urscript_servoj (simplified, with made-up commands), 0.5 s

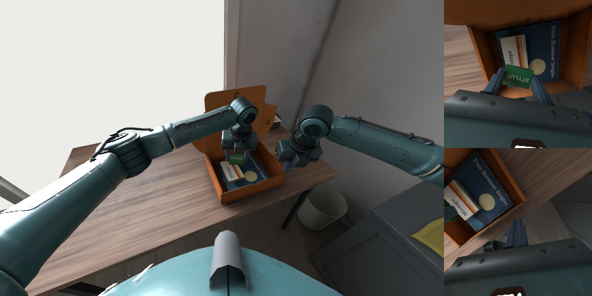R joints 72 49 -75 111 71 -90 59, 464 -205 144, 17 0 -98, 0 -100 0, 0. L joints 74 1 -76 70 63 -95 64, 520 -40 129, 12 2 -99, 0 -100 -2, 54. Torso joints 312. Base. Camera 113 3 546, 74 2 -67, 3 -100 0
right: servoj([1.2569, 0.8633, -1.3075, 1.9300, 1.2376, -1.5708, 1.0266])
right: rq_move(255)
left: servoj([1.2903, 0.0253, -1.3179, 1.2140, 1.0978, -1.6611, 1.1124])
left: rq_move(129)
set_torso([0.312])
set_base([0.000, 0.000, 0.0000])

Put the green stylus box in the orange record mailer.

left: rq_move(140)
set_base([0.008, -0.079, 0.1096])
